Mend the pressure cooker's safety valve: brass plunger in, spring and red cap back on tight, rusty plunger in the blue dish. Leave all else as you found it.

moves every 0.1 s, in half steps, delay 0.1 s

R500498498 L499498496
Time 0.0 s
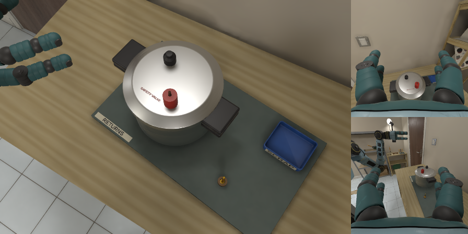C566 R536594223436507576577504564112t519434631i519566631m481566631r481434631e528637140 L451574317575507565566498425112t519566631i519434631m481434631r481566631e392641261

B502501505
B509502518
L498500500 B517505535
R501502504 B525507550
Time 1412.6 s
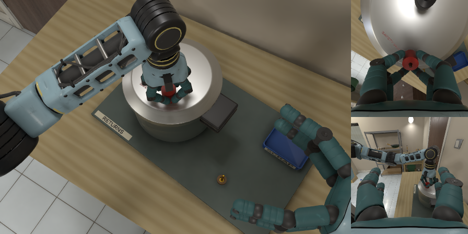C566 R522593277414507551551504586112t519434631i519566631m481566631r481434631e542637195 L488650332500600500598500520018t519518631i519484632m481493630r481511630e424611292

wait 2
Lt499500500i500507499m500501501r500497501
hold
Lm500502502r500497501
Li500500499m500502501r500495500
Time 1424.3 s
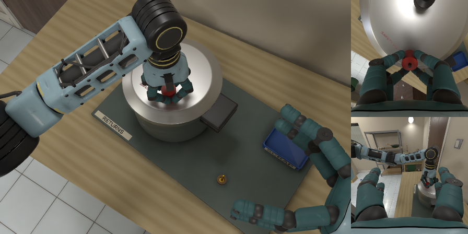C566 R522593277414507551551504586112t519434631i519566631m481566631r481434631e542637195 L488650332500600500598500520016t519516631i519484631m481494630r481510630e425611292

hold
Lm500502501r500498501
L498500498r500495500
Lt500499500i500502499r500498499
Lt500494498i500509497m500507497r500492496
Lt500490496i500516494m500513493r500486493
Lt500490496i500515494m500515492r500485493
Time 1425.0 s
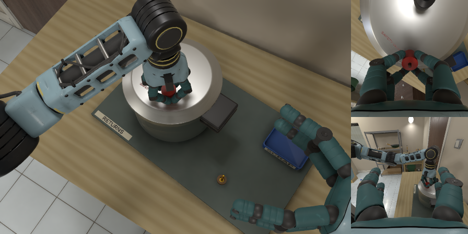C566 R522593277414507551551504586112t519434631i519566631m481566631r481434631e542637196 L488650332500600500598500520012t519515630i519487631m481496630r481508631e425611291

Lt500493497i500511495m500512494r500488494
Lt500493498i500511496
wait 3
Lt500495498i500508497m500509496r500491496
Lt500498500i500503499m500503499r500497499
Lt500501500i500499500m500499500r500501500
Lt500503500i500497500m500497500r500503500
Lt500504500i500496500m500496500r500504500
hold
Lt500501500m500497500
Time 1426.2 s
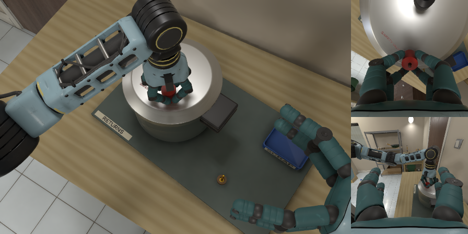C566 R522593277414507551551504586112t519434631i519566631m481566631r481434631e542637195 L488650332500600500598500520021t519519631i519482631m481492631r481512631e425611291

Lt500497500i500501500
hold
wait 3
Lt500495500i500505500m500504500r500495500
hold
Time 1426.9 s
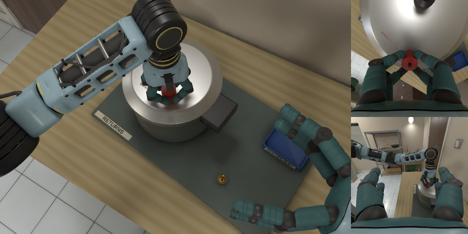C566 R522593277414507551551504586112t519434631i519566631m481566631r481434631e542637195 L488650332500600500598500520016t519516631i519484631m481491631r481512631e425611291

Lt500501500i500502500
Li500499500m500503500r500495500
Lt500496499i500505499m500503499r500497499
Lt500490497i500512496m500509496r500491496
Lt500488496i500514494m500512494r500489494
Lt500490497r500489494
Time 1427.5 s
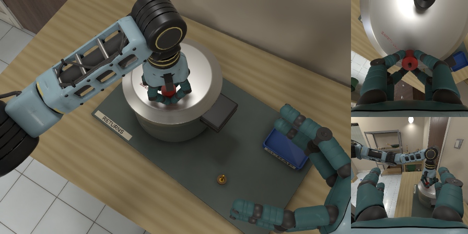C566 R522594277414507551551504586112t519434631i519566631m481566631r481434631e542637195 L488650332500600500598500520011t519514631i519486631m481494631r481507631e425611291

L498498498i500513495
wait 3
Lt499494497i500510496m500508496r500492496
Lt500498499i500503499m500503499r500497499
Lt500501500i500499500m500499500r500501500
Lt500503500i500497500m500497500r500503500
Lt500505500i500495500m500495500r500505500
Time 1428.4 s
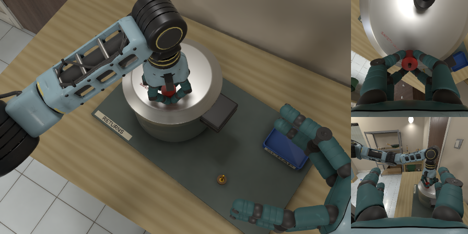C566 R522593277414507551551504586112t519434631i519566631m481566631r481434631e542637195 L489650332500600500598500520014t519515631i519485631m481493631r481508631e425611291

Lt500505500i500495500m500488500r500510500
Lt499503500i500495500m500487500r500511500
Lt499499500i500501500m500492500r500506500
Lm500498500
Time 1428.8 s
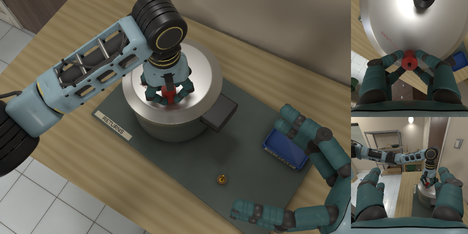C566 R522593277414507551551504586112t519434631i519566631m481566631r481434631e542637195 L489650332500600500598500520024t519520631i519479631m481482631r481517631e425611291

hold
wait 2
Lt500495500i500505500m500505500r500496500
hold
Lt500495500i500505500r500496500
